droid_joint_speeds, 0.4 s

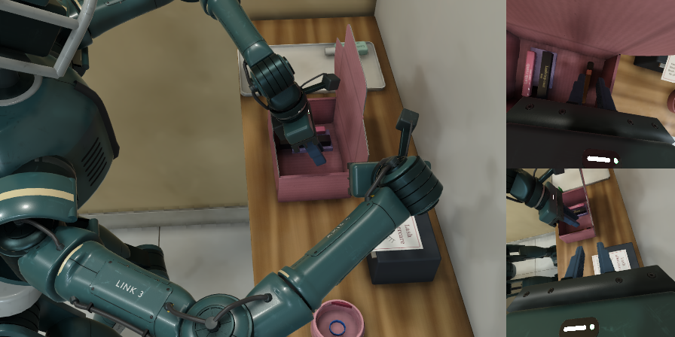R joints 98 46 -83 74 -52 76 -53, 561 -171 223, 10 71 -70, 99 -14 0, 24. L joints 99 19 -99 96 -105 71 74, 530 6 85, 42 -12 -90, -12 -99 7, 22. Torso joints 345. Base. Camera 239 -797 1007, 13 65 -75, 98 -20 0

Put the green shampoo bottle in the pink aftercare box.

[0.00, 0.00, 0.00, 0.00, 0.00, 0.00, 0.00, 0.78, 0.06, 0.56, -0.01, 0.29, -0.17, -0.10, -0.20, 0.70, 0.000, 0.000, 0.000, 0.000]
